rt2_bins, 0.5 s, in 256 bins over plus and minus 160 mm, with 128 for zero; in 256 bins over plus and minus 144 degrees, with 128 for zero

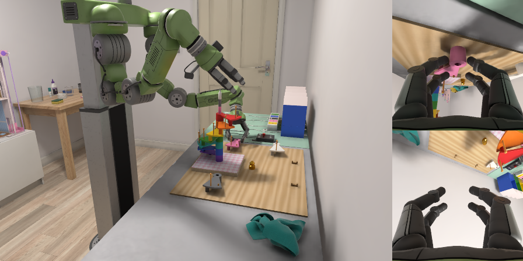R 581 -286 1169, 61 36 -71, -50 86 0, 44, tips 18 -30 146, 18 30 146, -18 29 146, -18 -30 146. L 515 156 823, 19 -58 -79, 95 30 0, 34, tips 18 25 146, 18 -25 147, -18 -24 147, -18 25 147. Base. Camera 762 -1156 1310, -32 89 -31, 94 33 -1

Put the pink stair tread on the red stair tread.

0 128 128 128 128 128 128 166 128 128 128 128 128 128 128 128 128 128 128 128 128 128 128 128 128 128 205 128 128 128 128 129 127 128 134 128 128 122 128 128 128 128
